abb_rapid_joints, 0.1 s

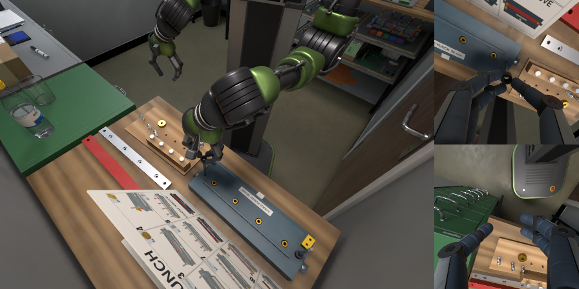R joints 1 -52 134 -41 -82 -88, 147 -294 103, 0 0 -100, -5 100 0, 42, tips 0 -30 146, 12 29 147, -12 29 146. L joints -24 7 99 36 -89 118, 464 -23 139, 0 0 -100, -2 -100 0, 9, tips 0 15 146, 12 -15 146, -12 -7 146. Torso joints 767. Base. Camera 733 97 604, -55 -17 -82, -33 95 2
T_ROB_R: MoveAbsJ [1.1,-51.8,134.4,-40.7,-81.7,-88.1], vmax, fine, tool0;
T_ROB_R: g_MoveTo 42.2;
T_ROB_R: Set_thumb [0.0,-30.2,145.8];
T_ROB_R: Set_index [11.5,29.2,146.8];
T_ROB_R: Set_middle [-11.5,29.1,146.2];
T_ROB_L: MoveAbsJ [-24.2,7.1,99.5,36.2,-89.0,118.0], vmax, fine, tool0;
T_ROB_L: g_MoveTo 8.6;
T_ROB_L: Set_thumb [0.0,14.8,145.6];
T_ROB_L: Set_index [11.5,-15.3,146.5];
T_ROB_L: Set_middle [-11.5,-6.5,145.9];
Set_torso [767.2];
Set_base [0.0,0.0,0.0];

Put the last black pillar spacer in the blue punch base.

T_ROB_R: g_MoveTo 42.1;
T_ROB_R: Set_thumb [0.0,-30.1,145.9];
T_ROB_R: Set_index [11.5,28.9,146.8];
T_ROB_R: Set_middle [-11.5,29.3,146.2];
T_ROB_L: MoveAbsJ [-24.2,6.5,96.5,36.3,-86.1,115.9], vmax, fine, tool0;
T_ROB_L: g_MoveTo 7.0;
T_ROB_L: Set_thumb [0.0,13.9,144.5];
T_ROB_L: Set_index [11.5,-13.4,146.5];
T_ROB_L: Set_middle [-11.5,-6.4,146.0];
Set_base [0.0,0.2,0.0];
